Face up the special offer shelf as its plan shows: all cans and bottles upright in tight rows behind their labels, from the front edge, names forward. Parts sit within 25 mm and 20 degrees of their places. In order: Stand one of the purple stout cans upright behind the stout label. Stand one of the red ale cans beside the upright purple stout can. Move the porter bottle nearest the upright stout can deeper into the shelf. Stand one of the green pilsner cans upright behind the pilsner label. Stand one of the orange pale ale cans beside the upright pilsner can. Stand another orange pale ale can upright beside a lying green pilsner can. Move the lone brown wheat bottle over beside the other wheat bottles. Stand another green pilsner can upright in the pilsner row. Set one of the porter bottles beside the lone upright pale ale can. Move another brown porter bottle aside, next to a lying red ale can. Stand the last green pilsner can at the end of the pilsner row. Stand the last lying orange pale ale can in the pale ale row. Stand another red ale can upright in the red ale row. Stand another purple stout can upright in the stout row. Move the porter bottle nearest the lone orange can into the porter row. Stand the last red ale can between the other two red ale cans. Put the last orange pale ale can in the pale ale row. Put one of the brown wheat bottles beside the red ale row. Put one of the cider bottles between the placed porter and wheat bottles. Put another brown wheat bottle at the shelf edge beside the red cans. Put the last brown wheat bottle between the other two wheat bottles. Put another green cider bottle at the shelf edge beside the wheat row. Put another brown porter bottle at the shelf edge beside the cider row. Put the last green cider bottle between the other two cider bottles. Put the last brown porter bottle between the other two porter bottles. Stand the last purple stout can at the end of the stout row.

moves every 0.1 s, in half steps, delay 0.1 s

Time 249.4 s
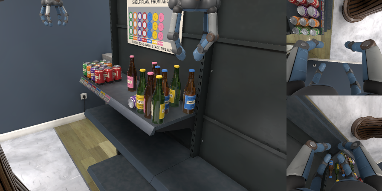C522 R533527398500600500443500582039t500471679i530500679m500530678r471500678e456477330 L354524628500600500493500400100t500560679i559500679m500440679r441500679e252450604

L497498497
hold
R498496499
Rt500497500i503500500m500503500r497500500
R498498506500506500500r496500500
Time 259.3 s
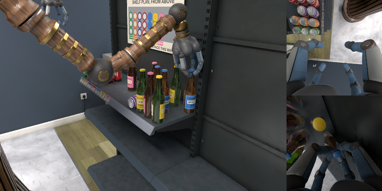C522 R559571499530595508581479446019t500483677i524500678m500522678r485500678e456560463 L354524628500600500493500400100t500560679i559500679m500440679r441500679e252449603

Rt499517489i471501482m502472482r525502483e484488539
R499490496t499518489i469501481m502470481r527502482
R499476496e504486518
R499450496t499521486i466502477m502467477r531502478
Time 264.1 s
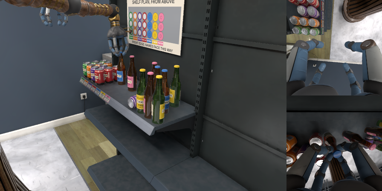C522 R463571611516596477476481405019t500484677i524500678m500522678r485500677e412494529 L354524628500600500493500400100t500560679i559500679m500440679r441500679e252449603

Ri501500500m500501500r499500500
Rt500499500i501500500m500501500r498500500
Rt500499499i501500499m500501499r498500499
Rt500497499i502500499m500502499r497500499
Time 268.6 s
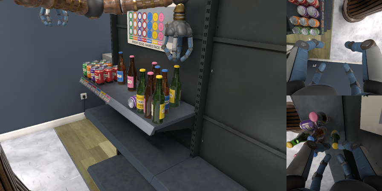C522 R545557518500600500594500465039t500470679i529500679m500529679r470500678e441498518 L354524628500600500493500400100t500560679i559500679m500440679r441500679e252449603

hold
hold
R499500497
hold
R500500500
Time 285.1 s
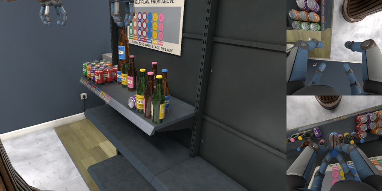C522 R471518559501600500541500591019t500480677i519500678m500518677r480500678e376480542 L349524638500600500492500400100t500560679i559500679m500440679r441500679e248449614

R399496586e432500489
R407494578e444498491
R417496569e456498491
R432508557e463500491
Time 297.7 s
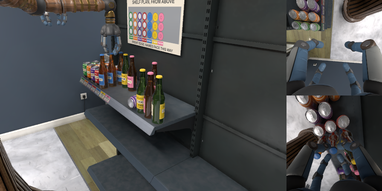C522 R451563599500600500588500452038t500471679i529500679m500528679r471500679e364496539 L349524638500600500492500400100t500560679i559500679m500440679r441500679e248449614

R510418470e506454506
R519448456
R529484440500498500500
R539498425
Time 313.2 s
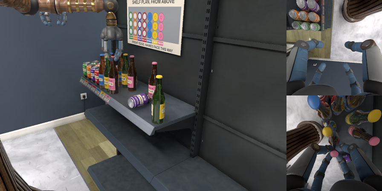C522 R458568559500600500588500453019t500481678i520500678m500519679r481500678e356496538 L349524638500600500492500400100t500560679i559500679m500440679r441500679e248449614

Rt500507496i489500494m500488494r511500494
Rt500499500i501500500m500501500r499500500
Rt500499500i501500500m500501500r499500500
Rt500499500i501500500m500502500r499500500
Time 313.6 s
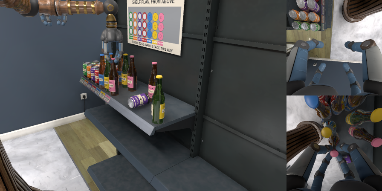C522 R458569559500600500588500453021t500479679i521500679m500520679r480500679e356497538 L349524638500600500492500400100t500560679i559500679m500440679r441500679e248449614

R499498496t500499499i501500499m500501499r499500499
Rt500495499i505500499m500506499r494500499
Rt500494500i506500500r493500500
Ri505500500r495500500
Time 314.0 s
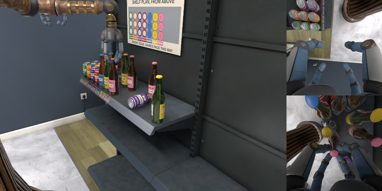C522 R458569559500600500588500453029t500475678i524500678m500524678r476500678e356497538 L349524638500600500492500400100t500560679i559500679m500440679r441500679e248449614

Rt500498501i502500501
hold
hold
R499462496t500499500i502500500m500502501r498500501
R502424494e504460506
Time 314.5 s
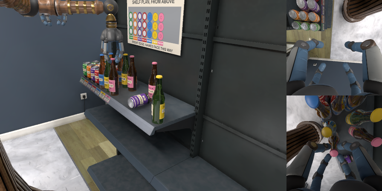C522 R458569559500600500588500453036t500472679i528500679m500528679r472500678e356497538 L349524638500600500492500400100t500560679i559500679m500440679r441500679e248449614

R507410486500496500500m500502500e508452507
R515420474500492500500t500499500r499500500e516458508
R526452456500488500500e523476508
R539482443500482500500e533494507
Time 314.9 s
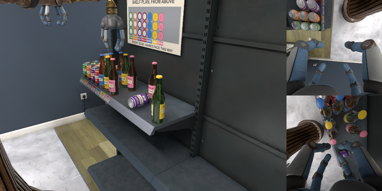C522 R460551556500600501590500457039t500471679i530500679m500529679r471500679e357488539 L349524638500600500492500400100t500560679i559500679m500440679r441500679e248449614

R551498427497478501500e548506508
R562500411498474499500e556506509
R569502397500468500500e569506509
R575498388500464500500e588504507
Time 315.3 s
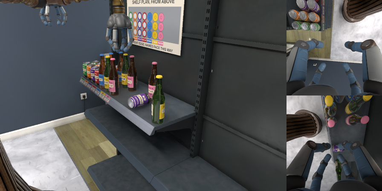C522 R473550539500600500597500475040t500470679i530500679m500530679r470500679e367487541 L349524638500600500492500400100t500560679i559500679m500440679r441500679e248449614

R579498381500464500500e596506504
R582500380498464499500e602504499
R581500382498462499500e608502493
R578500383500462500500e613506486
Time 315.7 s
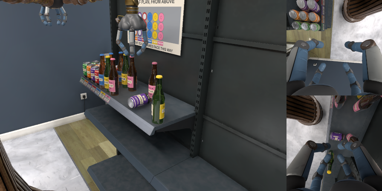C522 R491550513500600500600500503040t500470679i530500679m500530679r470500679e389487542 L349524638500600500492500400100t500560679i559500679m500440679r441500679e248449614

R578498385501464498500e608508480
R576500389499466497500e607508473
R568502401498470499500e595506471
R557506416498474499500e579504472
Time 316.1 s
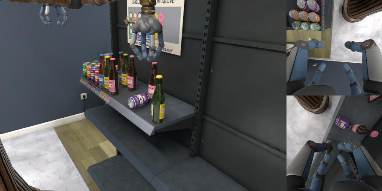C522 R508550489499600501595501530040t500470679i530500679m500530679r470500679e414488537 L349524638500600500492500400100t500560679i559500679m500440679r441500679e247449614

R544520433499478497500
R533532446501484498500
R521530463501490498500
R512526477499494497500
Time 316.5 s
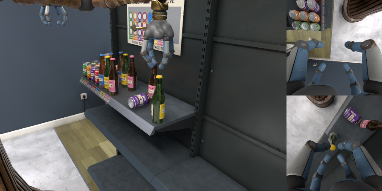C522 R518556475499600501590501545040t500470679i530500679m500530679r470500679e430490531 L349524638500600500492500400100t500560679i559500679m500440679r441500679e247449613

R506514489
hold
R499498497500500500500
hold
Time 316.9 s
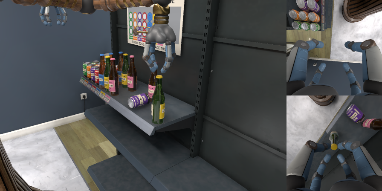C522 R519558474500600500589500546040t500470679i530500679m500530679r470500679e432493530 L349524638500600500492500400100t500560679i559500679m500440679r441500679e247449613

R499502496
R499514496
R499530496
R499544496e496520499
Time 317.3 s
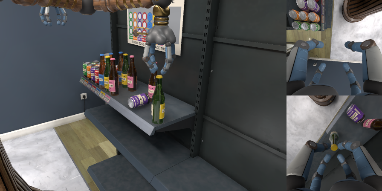C522 R519560473500600500589500546040t500470679i530500679m500530679r470500679e432494529 L349524638500600500492500400100t500560679i559500679m500440679r441500679e247449614

R499548497t500503500i497500500m500498500r503500500e496520499
R499534497t500509500i491500500m500492500r509500500
R499516496t500505500i495500500m500495500r505500500
Rt500506500i494500500m500495500r506500500
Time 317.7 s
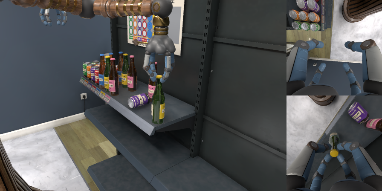C522 R519569473500600500589501546031t500476679i525500679m500526679r475500679e432498529 L349524638500600500492500400100t500560679i559500679m500440679r441500679e247449614

Rt500505500i494500500m500495500r506500500
R499500497t500505500m500495500
R499500497t500501499i494500499m500495499r501500499
Rt500507496i490500494m500491495r511500494
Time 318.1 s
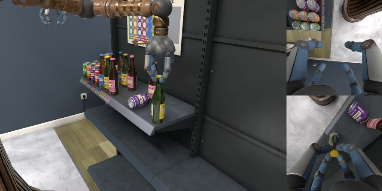C522 R519569473500600500589500546023t500480680i521500680m500522680r478500680e432499529 L349524638500600500492500400100t500560679i559500679m500440679r441500679e247449614

Rt500518489i475500484m500476485r527500483
Rt500526484i464500474m500465475r538500474
R499494497t500521488i471500481m500471482r531500480
R496476499t500520488
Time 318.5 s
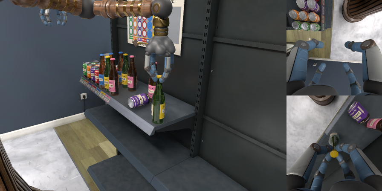C522 R519570473500600500589500546019t500482678i519500679m500520678r480500679e432499529 L349524638500600500492500400100t500560679i559500679m500440679r441500679e247449614

R495448502501504498500t500521487i469500479m500470480r532499479
R491408514501512498500t500524485i465500476m500466477r536499475e490450511
R482372528500520500500t500526483i462500472m500463473r539499472e479428518
R472360543499528502500t500527481i461500470m500461471r541499469e473424518
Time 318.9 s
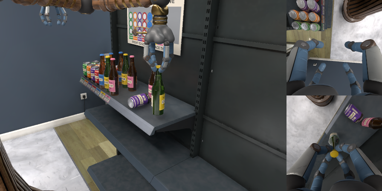C522 R518555476501600500591499541019t500482678i519500679m500520678r480500679e430493531 L350524638500600500492500400100t500560679i559500679m500440679r441500679e247449613

R466370556501538503500e461432520
R460400573502548501500i461501470e443450523
R454438584499556502500e424440524 Le506506506
R449470592499562502500e418454523
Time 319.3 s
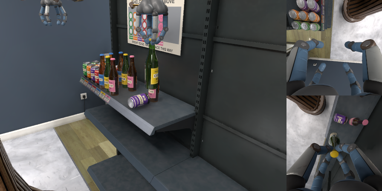C522 R510531491501600500600499509019t500482678i519500678m500520678r480501679e420479536 L349524638500600500492500400100t500560679i559500679m500440679r441500679e247448614

R445488597502564501500e417490520
R446494600502564501500e418508518
R445496599502566501500e423514514
R445496599502566501500e429510509
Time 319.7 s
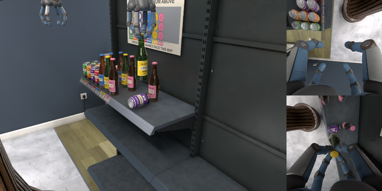C522 R498529514500600500592500460019t500482678i519500678m500520678r480501679e401474540 L349524638500600500492500400100t500560679i559500679m500440679r441500679e247449614

R446498596502564501500e432510506
R447496594502562501500e442506503
R447494594502562501500e449504501
R446494596502564501500e451506500
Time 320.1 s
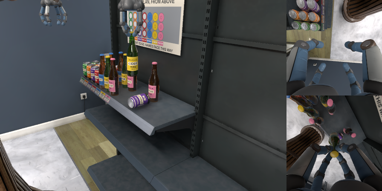C522 R486529536500600500562500421019t500482678i519500678m500520678r480501679e385477542 L349524638500600500492500400100t500560679i559500679m500440679r441500679e248449614

R448496596502564501500e454506499
R449496592502562501500e463500498
R450496591502560501500e469498498
R450494589502558501500e473496497
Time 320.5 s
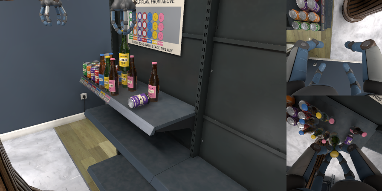C522 R474529559500600499517499402019t500482678i519500678m500520678r480501679e374478542 L349524638500600500492500400100t500560679i559500679m500440679r441500679e248449614

R452492583503556499500e477496498
R459496570503550499500e482498498
R467494558502542501500e492496497
R475498542502530501500t500526483m499461470e496500499
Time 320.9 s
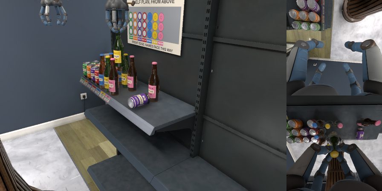C522 R464529577500600499477499403019t500482678i519500678m500520678r480501679e368477541 L349524638500600500492500400100t500560679i559500679m500440679r441500679e248448614

R484494528502520501500e501498498
R491502514502512501500e502500501 Le502502505
R495520502500506500500e502514501
R499540497e497520501
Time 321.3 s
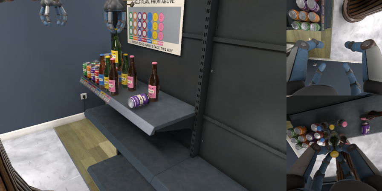C522 R461530584500600499463499407019t500482678i519500678m500520678r480501679e367478541 L349524638500600500492500400100t500560679i559500679m500440679r441500679e248450614

R498570495e498540499
R499584496e499552497
R499592496e501552498
R499596496e501552496
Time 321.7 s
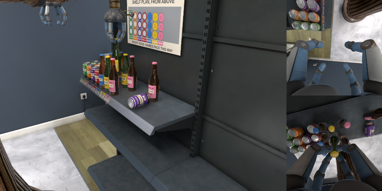C522 R461547584500600499463499407019t500482678i519500678m500520678r480500679e366486541 L349524638500600500492500400100t500560679i559500679m500440679r441500679e248449614

R499590496e502554494
R499570496503500499500e504540495
R498552495e503528497
R497524497e504514499
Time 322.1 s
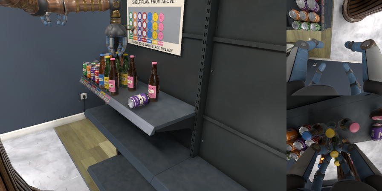C522 R461566584500600500463500407019t500482678i519500678m500520678r480500679e366497540 L349524638500600500492500400100t500560679i559500679m500440679r441500679e248449614

R498512495t500521487i467501478m499467478r534498477e504508499
R499500496t500508496i486501493m500486493r514499493
Rt500499500i501500500m500501500r499500500
Rt500499500
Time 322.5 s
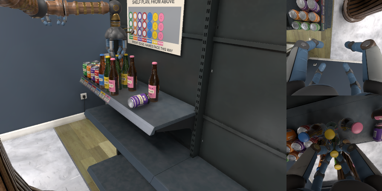C522 R461569584500600500463500407020t500481679i519500679m500521678r480500679e366499539 L349524638500600500492500400100t500560679i559500679m500440679r441500679e248449614

Rt500499499i501500499m500501499r499500499
Rt500499499i501500499m500501499r499500499
Rt500495499i505500499m500504499r495500499
Rt500493500i507500500m500506500r494500500
hold
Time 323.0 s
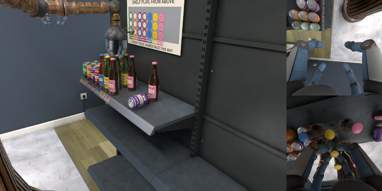C522 R461569584500600500463500407029t500476678i524500678m500525678r476500678e366499539 L349524638500600500492500400100t500560679i559500679m500440679r441500679e248449614

Rt500497501i503500501m500502501r498500501
hold
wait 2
R499464496t500498500i502500500m500502500r498500500 Lt500502500i502500500m500498500r498500500
R503430491 Lt500504500i504500500m500496500r496500500
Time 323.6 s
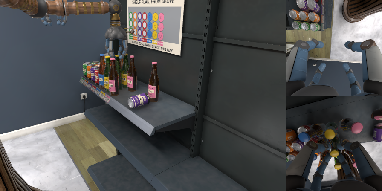C522 R461569584500600500463500407036t500472679i528500679m500528679r472500679e366499539 L349524638500600500492500400100t500560679i559500679m500440679r441500679e248449614

R517418481e516458508 Lr496500500
R534428467499502502500e531460509
R558456448499504502500e548478508
R576486433500506500500e555492506
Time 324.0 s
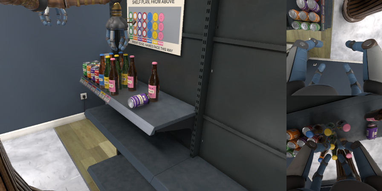C522 R465553580500600500462500407040t500470679i530500679m500530679r470500679e368490541 L349524638500600500492500400107t500563679i563500679m500437679r437500679e248449614

R593498420500506500500
R603500411500506500500
R607498406500508500500e594502498
R605498405500508500500e593498494
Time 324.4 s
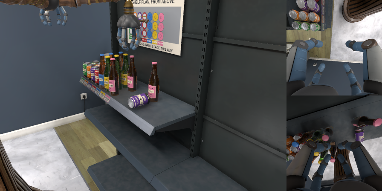C522 R485552564500600500458500409040t500470679i530500679m500530679r470500679e383490542 L350524638500600500492500400107t500563679i563500679m500437679r437500679e248449614

R600502407499506497500e594500490
R595508414499506497500
R579516430501506498500
R559526444500504500500
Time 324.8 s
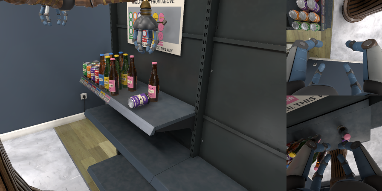C522 R508553544500600500453500412040t500470679i530500679m500530679r470500679e404490539 L349524638500600500492500400107t500563679i563500679m500437679r437500679e247449614

R536524464
R520514479501502498500
R506506489
hold
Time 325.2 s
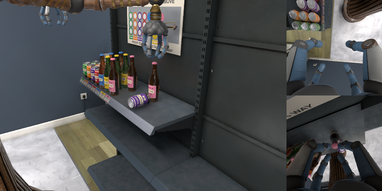C522 R518558536499600500451500413040t500470679i530500679m500530679r470500679e414493537 L350524638500600500492500400107t500563679i563500679m500437679r437500679e247449614

hold
hold
hold
hold
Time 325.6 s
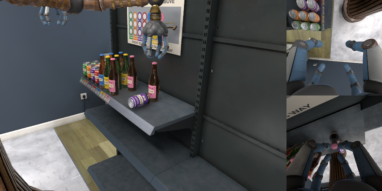C522 R517558536500600500451500413040t500470679i530500679m500530679r470500679e414494537 L349524638500600500492500400107t500563679i563500679m500437679r437500679e247449614

L500496494
L500496494
hold
L499498496
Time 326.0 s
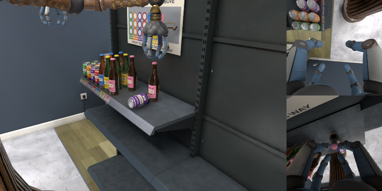C522 R518558536500600500451500413040t500470679i530500679m500530679r470500679e414494537 L350524638500600500492500400107t500563679i563500679m500437679r437500679e247449614

hold
hold
R501514496e503500499
R501530496
R499542496
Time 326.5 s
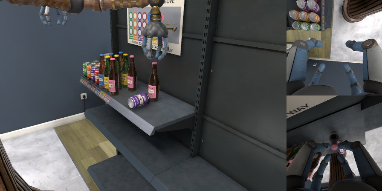C522 R518561536500600500451500413040t500470679i530500679m500530679r470500679e414493537 L350524638500600500492500400107t500563679i563500679m500437679r437500679e248449614

R498548495t500503500i497500500m500497500r504500500
R499534497t500508500i491500500m500492500r509500500
R499514497t500505500i494500500m500495500r506500500
R499504497t500505500i494500499m500495500r506500499
